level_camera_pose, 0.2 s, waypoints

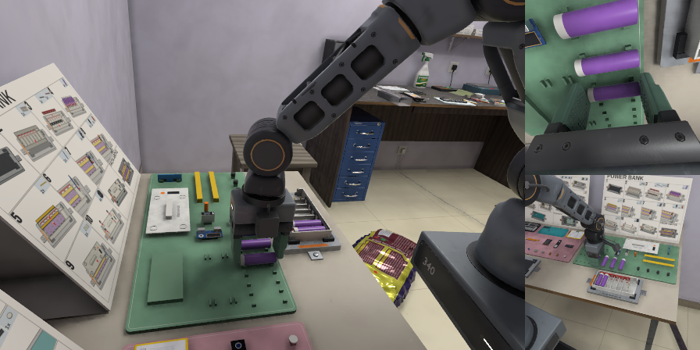R 25 359 444, 0 100 0, 97 0 22, 64. Base. Camera 1192, 4 44 90, 100 -9 0
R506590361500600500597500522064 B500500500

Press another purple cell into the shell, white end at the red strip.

R507585362500600500597500522054
